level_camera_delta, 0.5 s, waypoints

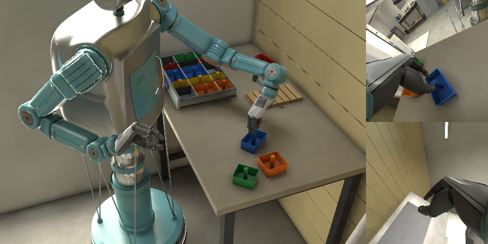R -94 816 929, 92 11 -38, 10 -99 -4, 11, tips 15 28 125, 15 65 126, 6 43 74. L 240 1023 1228, 0 100 0, 60 0 80, 11, tips 15 -28 125, 15 -66 126, 6 -43 74. Base. Camera 1107, -2 62 78, 100 3 0

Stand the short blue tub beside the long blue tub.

R500500500500500500501t500500500i500501500m500500499 L500524500500500500489t500492500i502512500m500500500 B500500500
